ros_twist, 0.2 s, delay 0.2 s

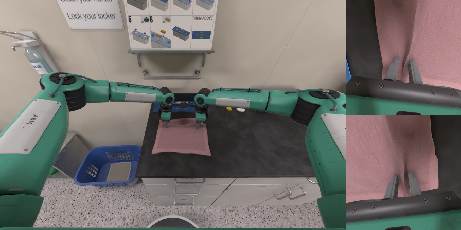R 633 -151 16, 1 0 -100, 100 -5 1, 23. L 641 36 17, 2 0 -100, -100 6 -2, 23. Base. Head 0 41. Camera 139 0 537, 75 0 -66, 0 -100 0

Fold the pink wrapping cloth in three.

right_twist: {linear: {x: 0.000, y: 0.000, z: -0.004}, angular: {x: 0.00, y: 0.00, z: 0.00}}
right_gripper: {position: 0.016}
left_twist: {linear: {x: -0.003, y: 0.000, z: 0.003}, angular: {x: 0.00, y: 0.00, z: 0.00}}
left_gripper: {position: 0.017}
cmd_vel: {linear: {x: 0.000, y: 0.000}, angular: {z: 0.00}}
head: {pan: 0.00, tilt: 0.00}
